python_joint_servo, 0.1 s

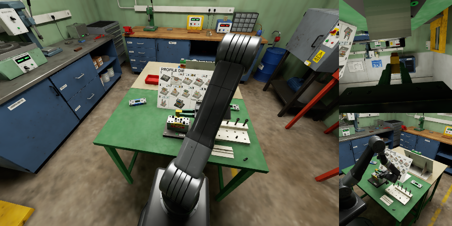R joints 22 49 93 68 98 36, 446 41 1017, -1 99 -12, -100 -1 1, 20. Torso joints 493. Base. Camera -87 14 1538, 70 13 -70, 18 -98 0
arm.servo_j([0.377, 0.849, 1.625, 1.190, 1.711, 0.622])
arm.gripper.move(0.020)
torso.move(0.493)
base.move(0.000, 0.000, 0.000)

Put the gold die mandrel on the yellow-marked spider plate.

arm.servo_j([0.376, 0.897, 1.622, 1.182, 1.689, 0.580])
arm.gripper.move(0.000)
